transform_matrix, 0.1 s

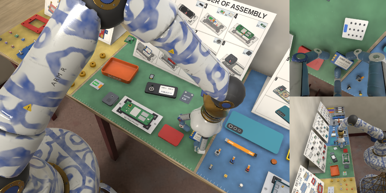R 480 -182 3, -1 13 -99, 11 -99 -13, 44, tips 0 -30 133, 26 15 132, -27 15 132. Base. Camera 141 -272 647, 44 39 -81, 65 -76 -1
matrix: 0.994 0.110 -0.010 0.480 0.110 -0.986 0.126 -0.182 0.004 -0.127 -0.992 0.003; gripper: 0.044; thumb: 0.000 -0.030 0.133; index: 0.026 0.015 0.132; middle: -0.027 0.015 0.132
base: 0.000 0.000 0.000

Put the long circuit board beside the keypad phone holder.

matrix: 0.994 0.110 -0.010 0.480 0.110 -0.986 0.126 -0.182 0.005 -0.127 -0.992 0.009; gripper: 0.045; thumb: 0.000 -0.029 0.132; index: 0.026 0.016 0.132
